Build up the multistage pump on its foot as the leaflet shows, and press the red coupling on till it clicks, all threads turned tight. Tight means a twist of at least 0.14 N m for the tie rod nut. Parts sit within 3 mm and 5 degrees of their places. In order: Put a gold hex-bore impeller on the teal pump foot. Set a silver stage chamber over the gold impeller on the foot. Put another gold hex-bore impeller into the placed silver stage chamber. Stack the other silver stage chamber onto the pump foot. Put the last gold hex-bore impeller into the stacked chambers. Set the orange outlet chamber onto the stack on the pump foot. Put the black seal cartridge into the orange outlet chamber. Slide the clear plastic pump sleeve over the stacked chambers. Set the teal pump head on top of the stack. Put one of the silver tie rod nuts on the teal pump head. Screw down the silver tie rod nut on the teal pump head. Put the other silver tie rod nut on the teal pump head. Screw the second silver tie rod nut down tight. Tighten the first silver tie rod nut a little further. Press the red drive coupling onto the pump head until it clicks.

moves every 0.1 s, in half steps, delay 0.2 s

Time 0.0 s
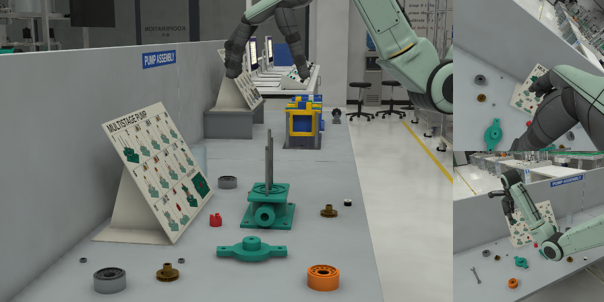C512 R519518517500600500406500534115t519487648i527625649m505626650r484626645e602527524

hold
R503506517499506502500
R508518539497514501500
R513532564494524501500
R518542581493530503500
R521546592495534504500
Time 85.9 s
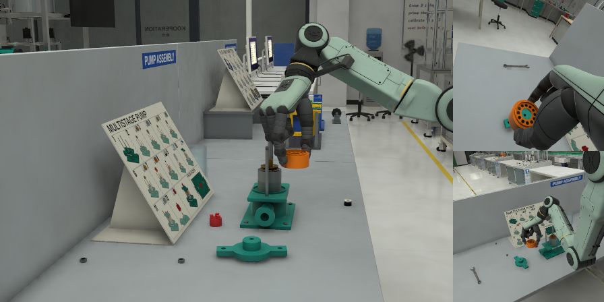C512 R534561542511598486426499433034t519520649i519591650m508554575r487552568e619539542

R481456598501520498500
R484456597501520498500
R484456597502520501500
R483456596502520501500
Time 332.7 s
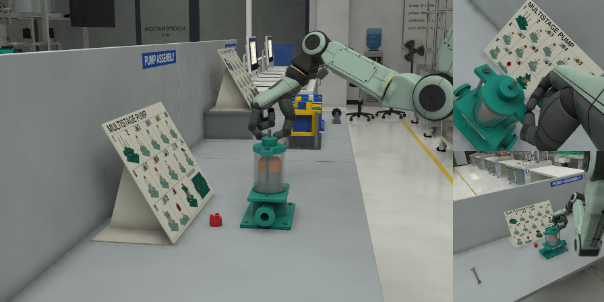C512 R528568608500600500400500494000t520542629i524568631m508553577r487551568e616535558

R501502503500508500500
R501502503500508500500
R501502503500510500500
R501502503500514500500
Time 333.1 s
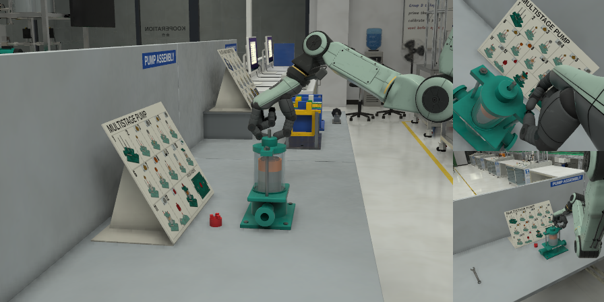C512 R528568608500600500400500499000t520542629i525568631m508554577r487551568e617536557

R501502503500520500500
R501502503500518500500
R501502503500512500500
R501502503500510500500
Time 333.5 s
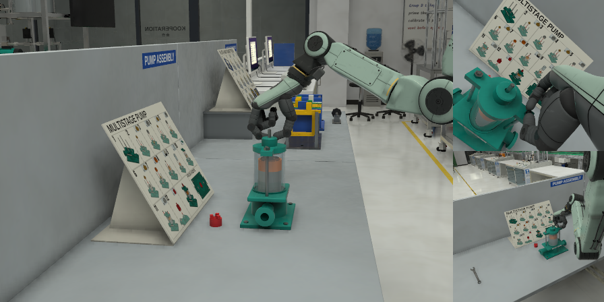C512 R528568608500600500401500511000t520542629i525568631m508554577r487551568e618537554

R501502503500510500500
R501502503500510500500t510526483m500500499
R501502503500508500500
R501502503500508500500
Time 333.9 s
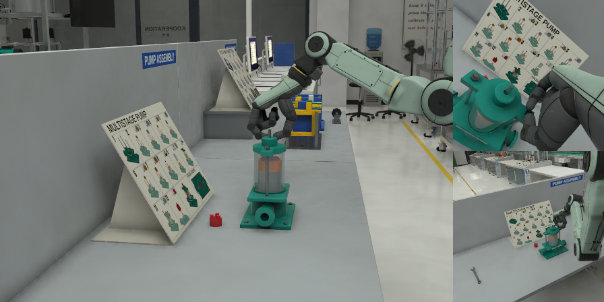C512 R528568608500600499401500516000t519542629i525568631m508554577r487551568e619537553

R501502503500510500500
R500500500500498500500
R500500500
hold
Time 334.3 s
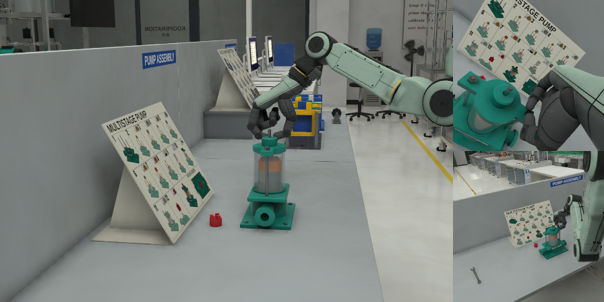C512 R528568608500600500402500520000t520542629i525568631m508554576r487551568e619538553

hold
hold
Rt505514493i502487493
Rt501500500i500499500
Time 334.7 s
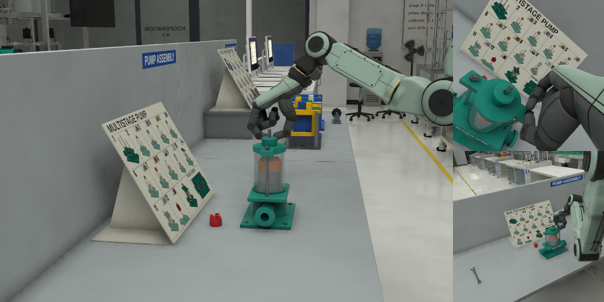C512 R528568608500600499402500517000t520542629i525568631m508554576r487551568e619537553

Rt500499500i500501500
Rt500499500
Rt500498500i500502500
Rt500498500
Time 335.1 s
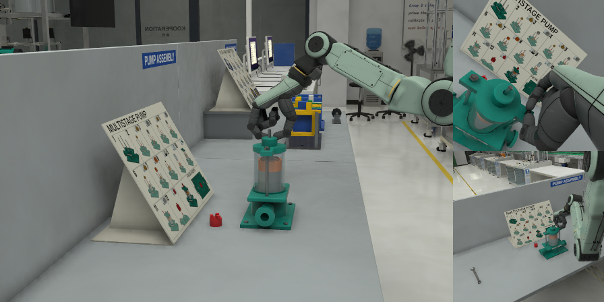C512 R528568608500600499402500518002t520541629i525569632m508554576r487551568e619537553

Rt500496500i499505500m500500501r500499501
Rt501498500i499504499m500499506r500498506
Rt502500500m500498509r500497508
Rm500498509r500498508
Rm500500507r500500506
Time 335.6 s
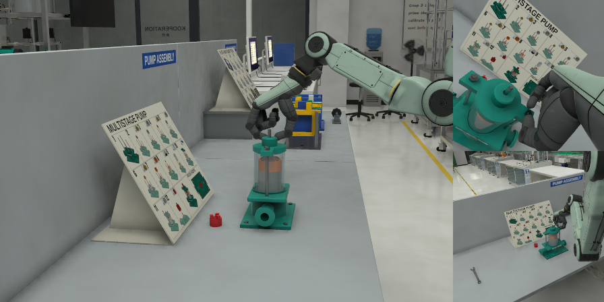C512 R528568608500600499402500518006t521538629i524573631m508553580r487549571e619537553

hold
Rm500500503r500500502
hold
Rm500500501r500500501
